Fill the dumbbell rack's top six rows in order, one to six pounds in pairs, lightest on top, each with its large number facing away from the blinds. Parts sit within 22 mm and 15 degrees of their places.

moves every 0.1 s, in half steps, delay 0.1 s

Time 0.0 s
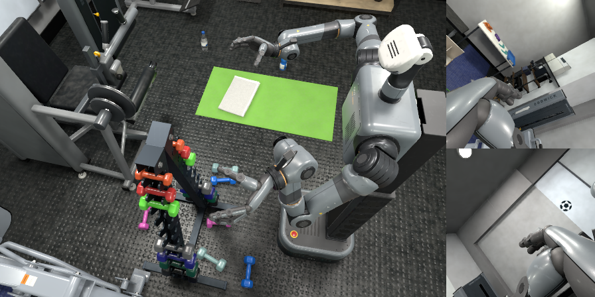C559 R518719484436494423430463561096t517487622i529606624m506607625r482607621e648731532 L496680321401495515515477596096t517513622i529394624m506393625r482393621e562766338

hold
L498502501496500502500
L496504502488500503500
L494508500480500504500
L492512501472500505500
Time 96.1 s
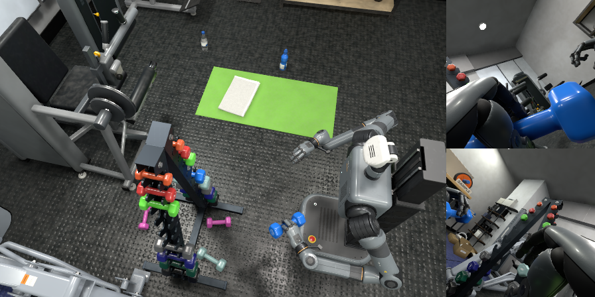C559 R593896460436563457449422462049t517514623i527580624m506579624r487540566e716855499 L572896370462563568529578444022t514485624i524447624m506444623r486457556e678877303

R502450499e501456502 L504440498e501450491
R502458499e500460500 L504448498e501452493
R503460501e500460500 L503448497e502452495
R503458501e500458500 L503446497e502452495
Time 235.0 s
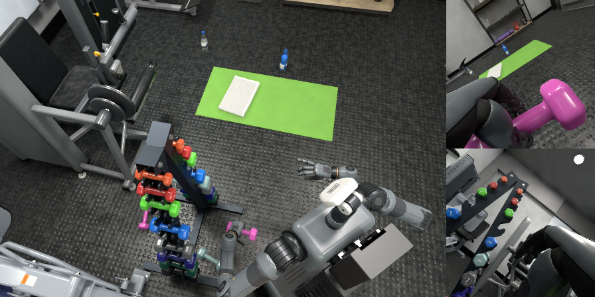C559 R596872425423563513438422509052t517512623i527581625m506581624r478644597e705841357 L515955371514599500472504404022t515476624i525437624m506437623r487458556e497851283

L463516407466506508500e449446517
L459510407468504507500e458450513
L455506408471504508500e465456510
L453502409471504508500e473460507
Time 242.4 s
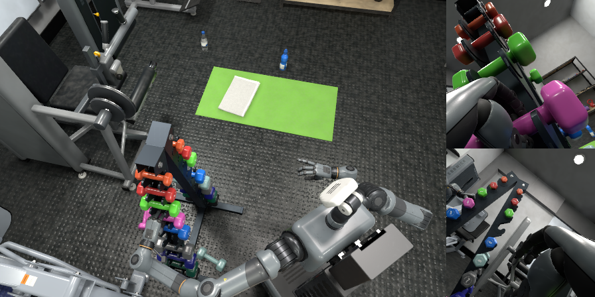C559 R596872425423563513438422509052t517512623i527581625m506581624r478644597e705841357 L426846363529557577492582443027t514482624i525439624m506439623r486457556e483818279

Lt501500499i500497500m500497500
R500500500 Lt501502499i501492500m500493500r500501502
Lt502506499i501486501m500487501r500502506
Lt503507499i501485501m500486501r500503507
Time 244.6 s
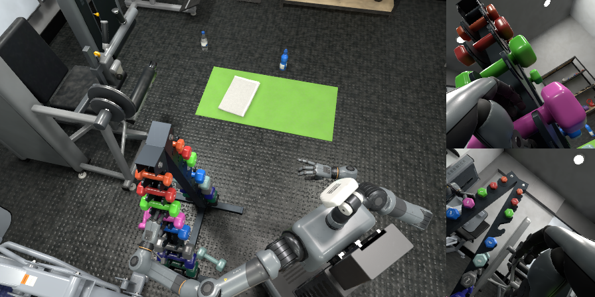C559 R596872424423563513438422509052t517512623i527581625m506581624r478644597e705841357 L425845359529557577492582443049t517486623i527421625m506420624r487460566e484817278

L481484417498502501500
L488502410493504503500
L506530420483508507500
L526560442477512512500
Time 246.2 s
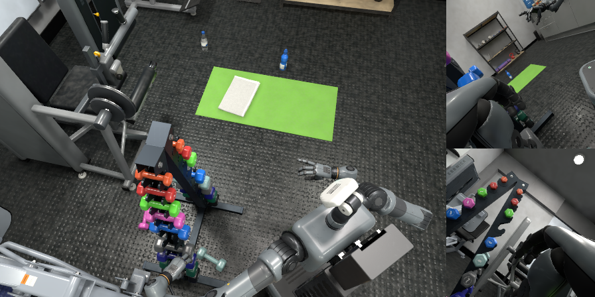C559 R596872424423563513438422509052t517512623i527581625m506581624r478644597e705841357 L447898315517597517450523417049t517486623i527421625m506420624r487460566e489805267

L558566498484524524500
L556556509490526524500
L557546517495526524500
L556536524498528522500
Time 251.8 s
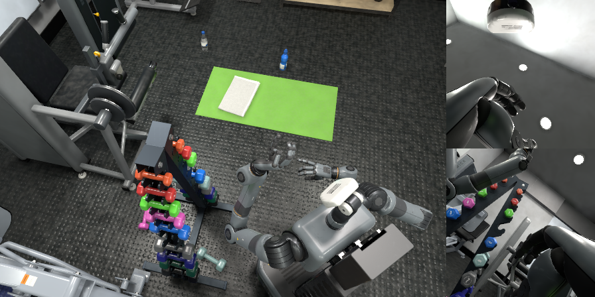C559 R596872424423563513438422509052t517512623i527581625m506581624r478644597e705841357 L551728386529422555453538580049t517486623i527421625m506420624r487460566e510854353

L515444463518510490500
L511460474515508494500
L505476485509504496500
L501490493
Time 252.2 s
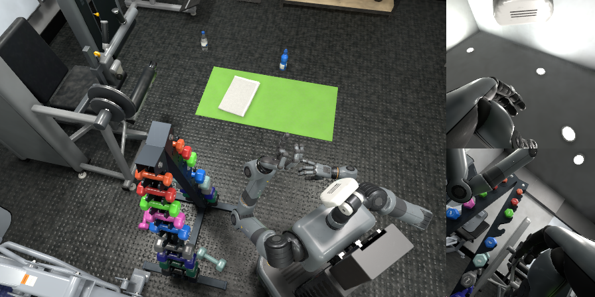C559 R596872424423563513438422509052t517512623i527581625m506581624r478644597e705841357 L554717378528414542461530587049t517486623i527421625m506420624r487460566e515849362

hold
hold
hold
R500502500 L500502500
R500510500e500512500 L500510500e501510502
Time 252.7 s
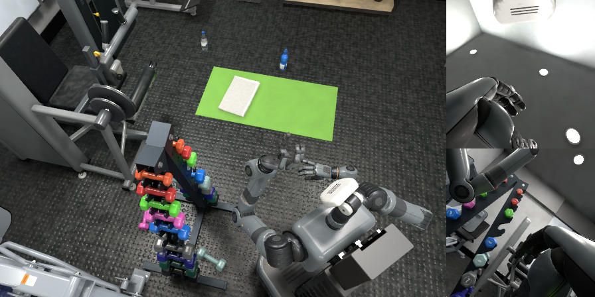C559 R596872424423563513438422509052t517512623i527581625m506581624r478644597e705841357 L554716378528414542461530587049t517486623i527421625m506420624r487460566e516849363

R500522500e500524500 L500522500e501522502
R500532500e500534500 L499532503e501534502
R500542500e500540500 L500542500e499542498
R500552500e498546501 L500550500e501550493
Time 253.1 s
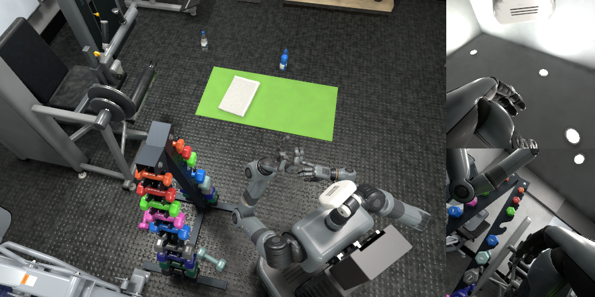C559 R596879424423563513438422509052t517512623i527581625m506581624r478644597e705848357 L554723378528414542461530587049t517486623i527421625m506420624r487460566e516856362

R500548500e498544501 L500548500e502548495
R500546500e498544501 L500548500e500546496
R500542500e500542500 L500544500e499544498
R500542500e500542500 L500542500e500542500
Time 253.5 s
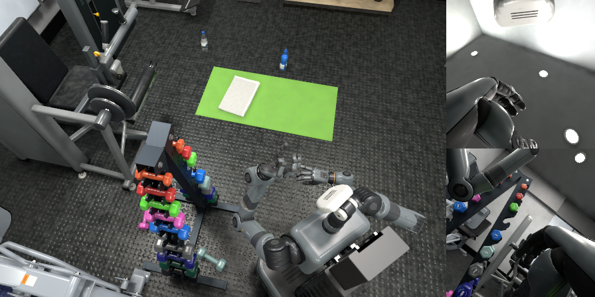C559 R596889425423563513438422509052t517512623i527581625m506581624r478644597e705857357 L554734378528414542461530587049t517486623i527421625m506420624r487460566e516866361

R500538500e500540500 L500538500e499538503
R500540500e500542500 L500540500e501540502
R500542500e500542500 L500540500e500542500
R499540498e500540500 L500540500e498540501
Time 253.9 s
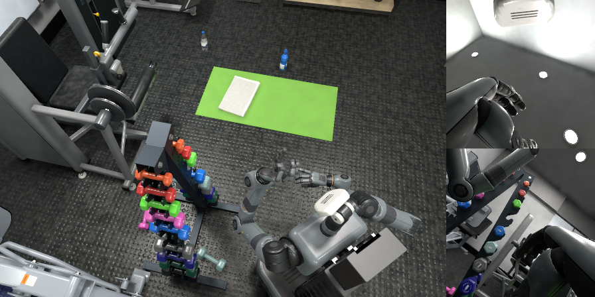C559 R596898425423563513438422509052t517512623i527581625m506581624r478644597e705866357 L554743378528414542461530587049t517486623i527421625m506420624r487460566e516875361

R499540498e500540500 L500540500e498540501
R500542500e500542500 L499540498e500542500
R500542500e500542500 L500540500e500540500
R500538500e500540500 L500540500e501540502
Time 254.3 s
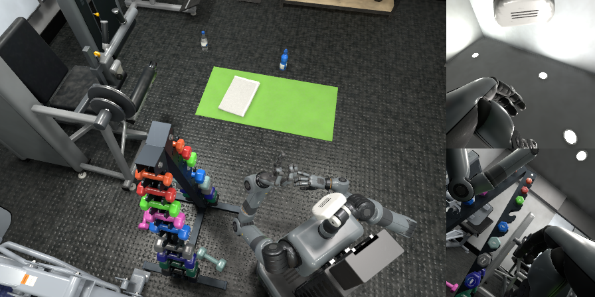C559 R596907424423563513438422509052t517512623i527581625m506581624r478644597e705875357 L554751378528414542461530587049t517486623i527421625m506420624r487460566e516883361

R500540500e500540500 L500540500e500542500
R500540500e500538500 L500540500e500540500
R500540500e500540500 L500540500e500540500
R500536500e500538500 L500538500e499538503
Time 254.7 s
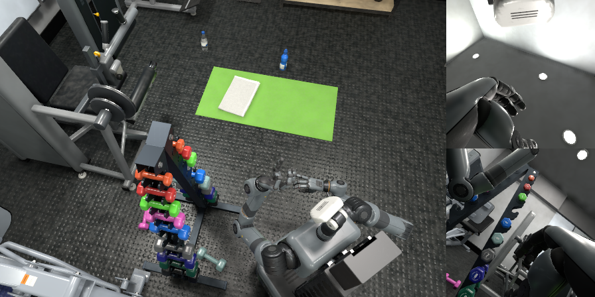C559 R596916425423563513438422509052t517512623i527581625m506581624r478644597e705884357 L554760378528414542461530587049t517486623i527421625m506420624r487460566e516892361

R500534500e503538501 L500534500e498536505
R500526500e504534500 L500526500e498528510
R500516500e503522501 L500516500e498518505
L499506498
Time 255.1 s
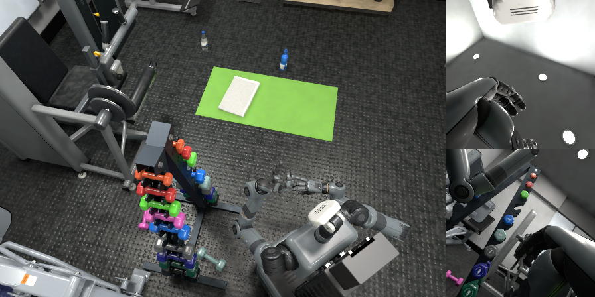C559 R596921425423563513438422509052t517512623i527581625m506581624r478644597e705891357 L554766378528414542461530587049t517486623i527421625m506420624r487460566e516898363

hold
hold
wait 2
R500502500 L500502500
R500508500e500508500 L500508500e500508500
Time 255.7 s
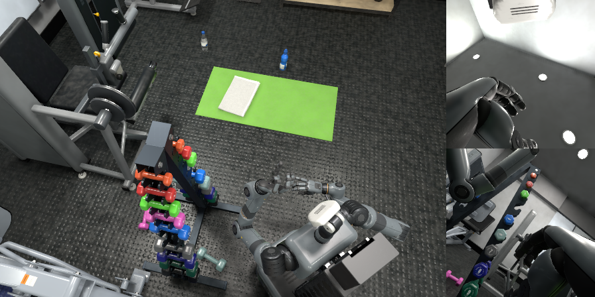C559 R596922424423563513438422509052t517512623i527581625m506581624r478644597e705891357 L554766378528414542461530587049t517486623i527421625m506420624r487460566e516898363

R500518500e500518500 L500518500e501518502
R500530500e500530500 L500530500e501530502
R500538500e500538500 L500538500e500538500
R500548500e497544499 L500548500e500546496
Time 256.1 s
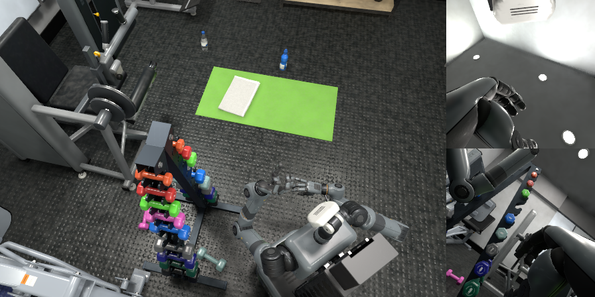C559 R596925424423563513438422509052t517512623i527581625m506581624r478644597e705895357 L554770378528414542461530587049t517486623i527421625m506420624r487460566e516902363

R500552500e497546499 L500552500e503552492
R500548500e498544501 L500548500e502546495
R500540500e500540500 L500540500e500540500
R500540500e500540500 L500540500e500540500
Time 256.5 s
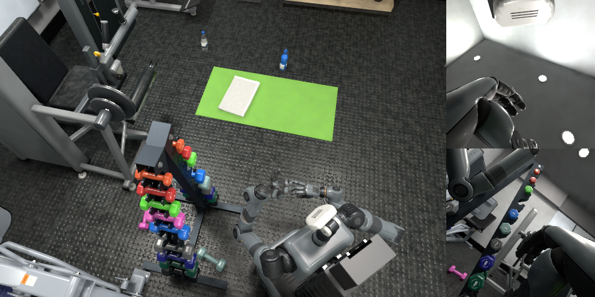C559 R596937425423563513438422509052t517512623i527581625m506581624r478644597e705906357 L554781378528414542461530587049t517486623i527421625m506420624r487460566e516915361

R500540500e500540500 L500538500e500540500
R500538500e500538500 L500536500e499538503
R500538500e500540500 L500540500e500540500
R500538500e500540500 L500540500e500540500
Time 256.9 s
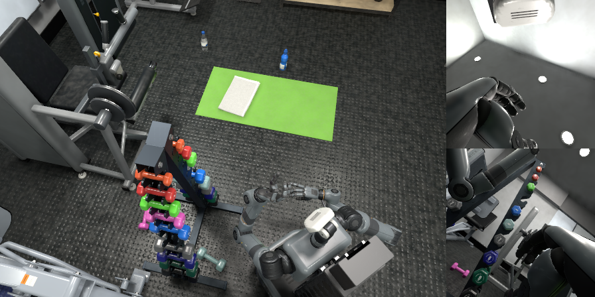C559 R596946425423563513438422509052t517512623i527581625m506581624r478644597e705915357 L554790378528414542461530587049t517486623i527421625m506420624r487460566e516923362

R500540500e500540500 L500540500e500540500
R500540500e500540500 L499538498e498538501
R500540500e500540500 L500540500e500540500
R500538500e500540500 L500540500e500540500
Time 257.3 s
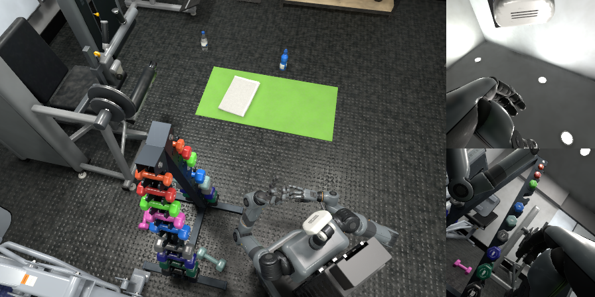C559 R596954425423563513438422509052t517512623i527581625m506581624r478644597e705924357 L554798378528414542461530587049t517486623i527421625m506420624r487460566e516932362

R500540500e502540499 L500540500e500540500
R500540500e500538500 L500540500e500540500
R499538498e500538500 L500538500e500538500
R500538500e500538500 L500538500e500538500
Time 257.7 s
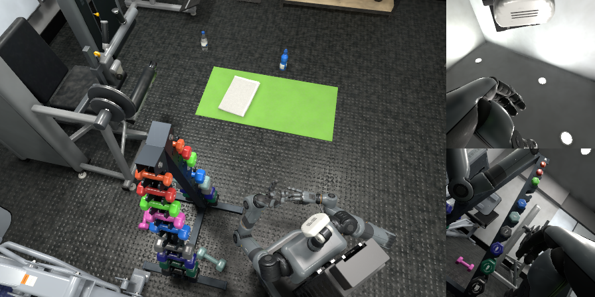C559 R596962425423563513438422509052t517512623i527581625m506581624r478644597e705930357 L554806378528414542461530587049t517486623i527421625m506420624r487460566e516938361

R500538500e500538500 L500536500e499538503
R500534500e503536501 L500534500e498534505
R500526500e504534500 L500528500e497528508
R500514500e502520499 L500516500e498516505
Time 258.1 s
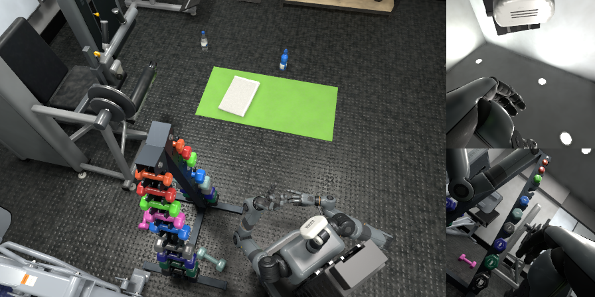C559 R596971425423563513438422509052t517512623i527581625m506581624r478644597e705940357 L554815378528414542461530587049t517486623i527421625m506420624r487460566e516948362

Le501506502
hold
hold
R500502500
